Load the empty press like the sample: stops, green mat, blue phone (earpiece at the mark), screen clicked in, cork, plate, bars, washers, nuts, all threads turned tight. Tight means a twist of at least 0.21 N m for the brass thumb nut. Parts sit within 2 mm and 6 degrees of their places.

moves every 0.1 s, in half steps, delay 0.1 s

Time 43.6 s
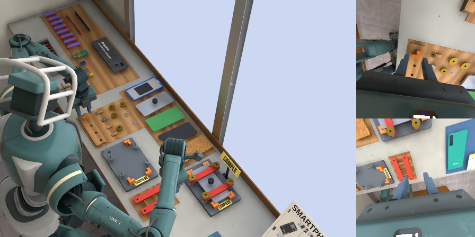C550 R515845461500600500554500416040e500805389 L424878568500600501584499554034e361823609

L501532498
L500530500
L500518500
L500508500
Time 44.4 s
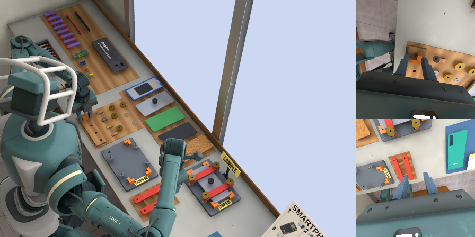C550 R515845461500600500554500416040e500805389 L424886568500600500584500554034e361825609

hold
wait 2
L500498500500500500496
hold
L500500500
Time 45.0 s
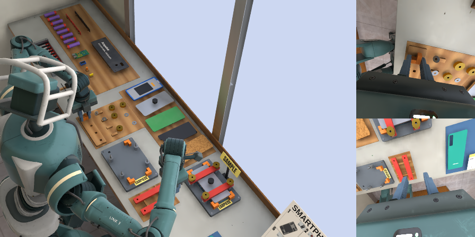C550 R515845461500600500554500416040e500805389 L424886568500600500584500554023e361825609

hold
L500498500
L500486500
L500470500500506500500
L502456497500530500500
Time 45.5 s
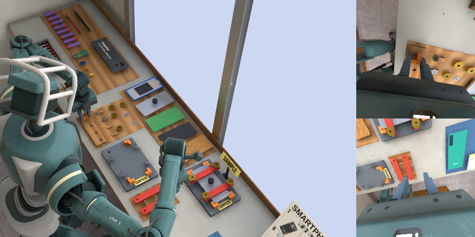C550 R515845461500600500554500416040e500805389 L424883568500600500585500553023e361825609

L505446492500558500500e511478505
L514448483502574501500
L520460473502578501500
L527476463500582500500
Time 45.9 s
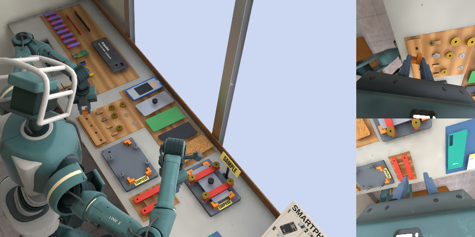C550 R515845461500600500554500416040e500804389 L426872565500600500599500511023e365821610

L533486457500582500500
L534494455500582500500
L534498455500582500500e579498496
L533502453500580500500e578494494
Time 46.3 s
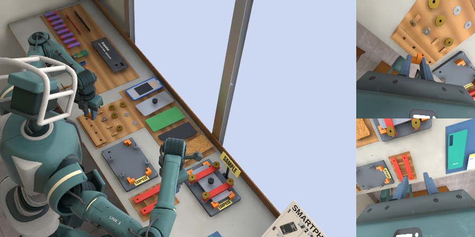C550 R515845461500600500554500416040e500804389 L433870556500600500586500449023e381821611

L533500453500580500500
L534500455500582500500
L534500455498582499500
L532500454498582499500
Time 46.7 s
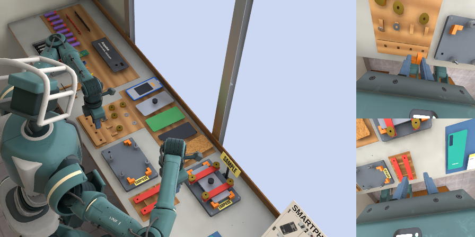C550 R515845461500600500554500416040e500805389 L441870545500600500540500408023e398820608

L534500455500582500500
L534500455500582500500
L534502455500582500500
L532510454501580498500
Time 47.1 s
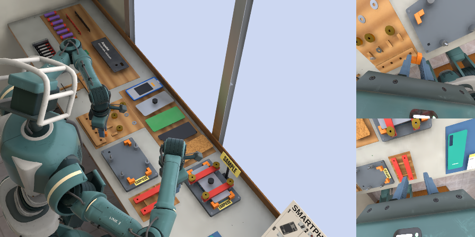C550 R515845461500600500554500416040e500805389 L448870535500600500478500402023e413822603

L530520458501582498500e550508468
Re502498501 L522532469500580500500e536512478
L515544481500574500500e519520486
L508544491498548499500
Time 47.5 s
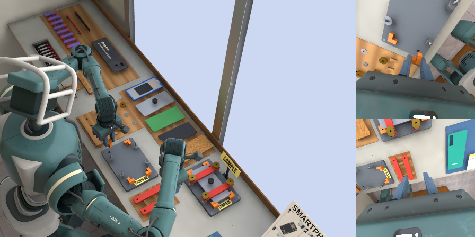C550 R515846461500600500554500416040e500804389 L454876527499600500426500433023e424823596

L502532497498520499500
L500518500
hold
hold
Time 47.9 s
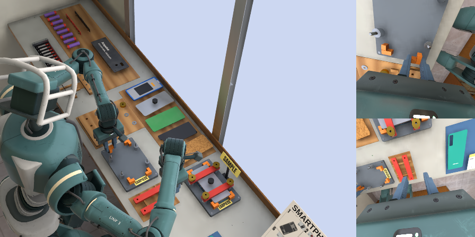C550 R515845461500600500554500416040e500805389 L455881526500600499416500445023e425828595

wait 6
L500502500
L498506499502502501500
L497510501
L500510500
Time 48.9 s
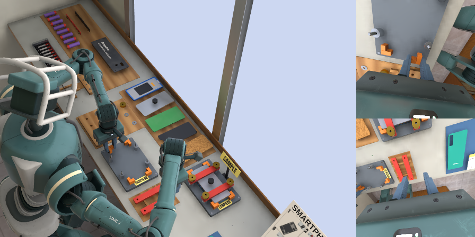C550 R515845461500600500554500416040e500805389 L455882526500600500416500446023e425828595

L500510500
L500510500
L500510500
L500510500
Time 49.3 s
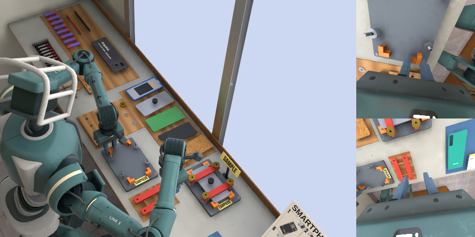C550 R515845461500600500554500416040e500805389 L454885527500600500416500446023e425829595

L500506500
hold
L500502500
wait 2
L500502500500500500510
L500502500500500500508
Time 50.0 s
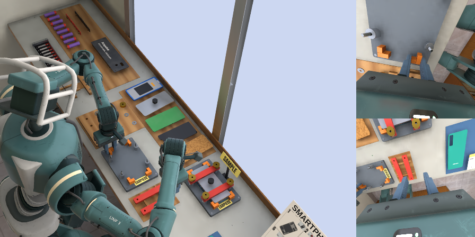C550 R515845461500600500554500416040e500805389 L454886527500600500416500446023e425830595

hold
hold
L500492500500498500500
L500478500
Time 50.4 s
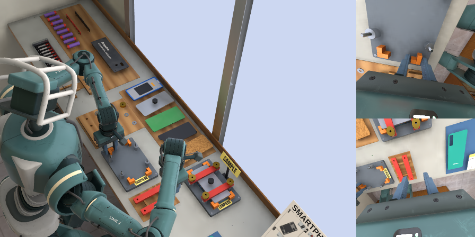C550 R515845461500600500554500416040e500805389 L454886527499600500416500446031e425830595

L509460508500486500500
L526442522500464500500
L551448543500446500540
L574470563500436500540
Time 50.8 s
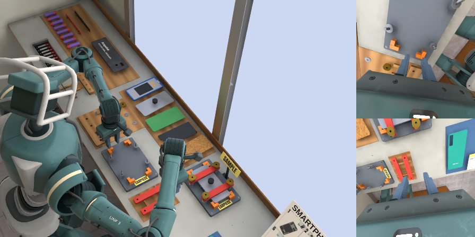C550 R515845461500600500554500416040e500805389 L459876530500600500428500431032e424826596

L588490574500430500540
L593498577501428498540e499492502
L592500579501430498533e508488495
L590500578501430498500
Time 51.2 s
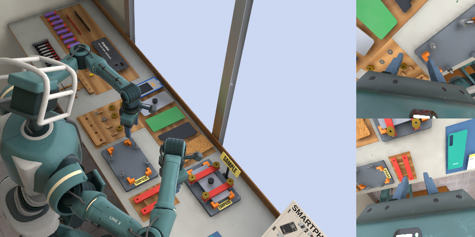C550 R515845461500600500554500416040e500805389 L478873546499600500473500404068e423823597

L591500576501428498500
L594500576501430498500
L587508571501434498500
L576522564501438498500
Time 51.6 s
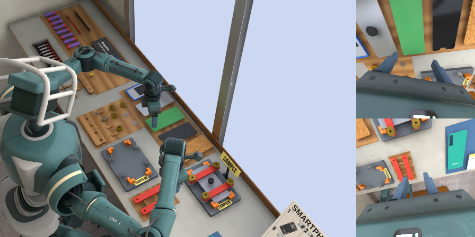C550 R515845461500600500554500416040e500805389 L498873563499600500527500404087e428822593

L554532545501454498500
L527534520501474498500
L508528503501490498500
hold
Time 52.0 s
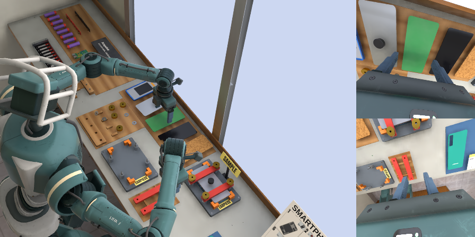C550 R515845461500600500554500416040e500805389 L507880572499600500554500416087e434825587

L500504500
hold
hold
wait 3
L503514499
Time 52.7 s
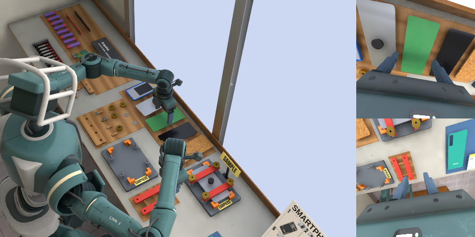C550 R515845461500600500554500416040e500805389 L507881571500600500554500416087e434826587

L503526499e502506497
L503532499e502506497
L502528501
L500520500
